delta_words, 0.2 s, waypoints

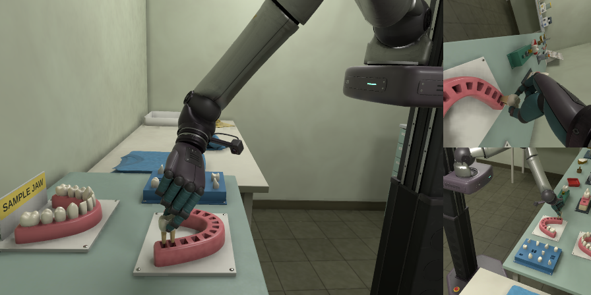R -83 265 501, -46 88 -15, 31 0 -95, 15, tips 15 26 124, 15 65 125, 6 45 63, -11 42 56, -22 41 51. Base. Camera 352, 1 24 97, 100 -4 0

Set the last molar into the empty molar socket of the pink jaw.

R down 7 away 1 tipaway 1 ccw 1 close 14t501517496i502484495m500500500r500500500l501499501 B500500500
